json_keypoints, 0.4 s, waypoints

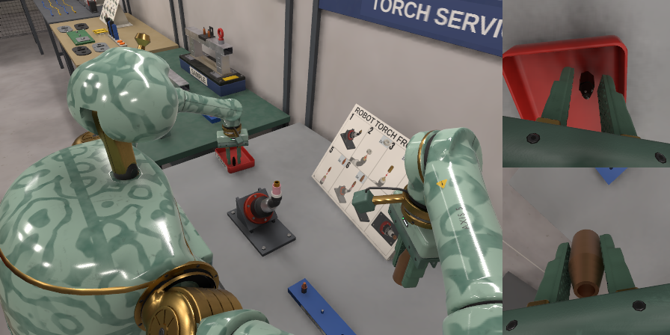R 394 -312 1160, 0 1 -100, 50 87 1, 29. L 538 502 851, 0 -1 -100, -90 44 0, 26. Base. Camera 5 -498 1626, 42 69 -58, 84 -54 -3
{"right": {"points": [393.7, -312.2, 1279.6, 382.0, -332.6, 1159.4, 406.1, -290.5, 1159.8]}, "left": {"points": [538.0, 502.4, 971.3, 517.1, 511.7, 851.3, 558.1, 491.7, 851.3]}, "base": [0.0, 0.0, 0.000]}

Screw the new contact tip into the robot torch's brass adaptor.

{"right": {"points": [393.5, -312.3, 1280.0, 384.3, -328.4, 1159.9, 403.5, -294.9, 1160.2]}, "left": {"points": [535.3, 494.5, 1026.2, 511.8, 505.1, 906.2, 558.2, 482.4, 906.2]}}
